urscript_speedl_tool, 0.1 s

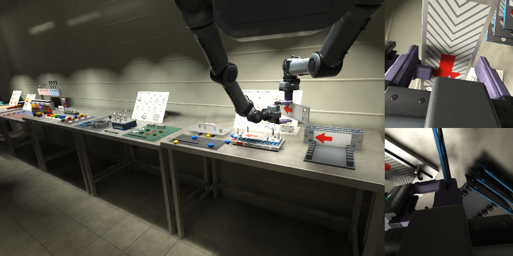R 528 276 1210, 0 100 1, 98 0 20, 3. L 516 312 1165, 98 -1 21, 1 100 1, 94. Base. Camera 505, -2 30 95, 100 8 0

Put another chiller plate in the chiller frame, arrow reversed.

speedl(in_tool([0.000, 0.000, 0.000, 0.00, 0.00, 0.00]), a=5) # right
rq_move(255) # right
speedl(in_tool([-0.001, -0.001, 0.034, 0.00, 0.00, 0.00]), a=5) # left
rq_move(0) # left
set_base([0.000, 0.000, 0.00])
